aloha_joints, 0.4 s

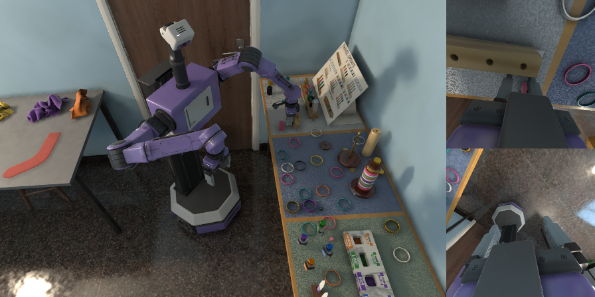R joints 146 55 55 105 -18 -119 82, 450 -270 313, 0 0 -100, 0 -100 0, 94. L joints 133 -12 -29 113 63 -45 -11, 436 374 40, 0 0 -100, 57 -82 0, 32. Torso joints 707. Base. Camera 925 -753 1263, -43 48 -77, 80 59 -9
[2.326, -0.213, -0.512, 1.979, 1.094, -0.779, -0.196, 0.34, 2.553, 0.966, 0.966, 1.825, -0.310, -2.085, 1.435, 1.00, 0.707, 0.000, 0.000, 0.000]

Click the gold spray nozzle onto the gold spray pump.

[2.326, -0.196, -0.500, 1.977, 1.073, -0.762, -0.147, 0.34, 2.553, 0.966, 0.966, 1.825, -0.309, -2.086, 1.435, 1.00, 0.706, 0.000, 0.000, -0.001]
